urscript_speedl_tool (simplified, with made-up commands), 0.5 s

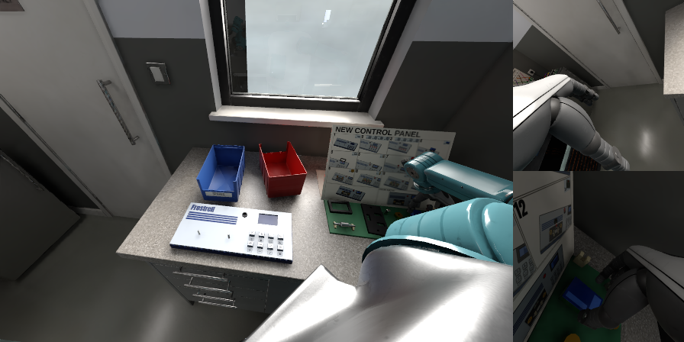R 589 517 366, 0 100 0, 94 0 -33, 33, tips 15 14 124, 15 80 126, 7 43 74. L -485 214 30, 0 100 0, 60 0 -80, 96, tips 15 12 123, 21 -106 124, 4 -106 125. Base. Head -37 41. Camera 566, 0 66 75, 100 0 0

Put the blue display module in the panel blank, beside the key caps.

right: speedl(in_tool([0.002, 0.000, 0.040, 0.00, 0.00, 0.00]), a=5)
right: rq_move(168)
right: set_thumb([0.000, 0.000, 0.000])
right: set_index([0.000, 0.000, 0.000])
right: set_middle([0.000, 0.000, 0.000])
left: speedl(in_tool([0.000, 0.000, 0.000, 0.00, 0.00, 0.00]), a=5)
left: rq_move(0)
left: set_thumb([0.000, 0.000, 0.000])
left: set_index([0.000, 0.000, 0.000])
left: set_middle([0.000, 0.000, 0.000])
set_base([0.000, 0.000, 0.000])
set_head([0.00, 0.00])
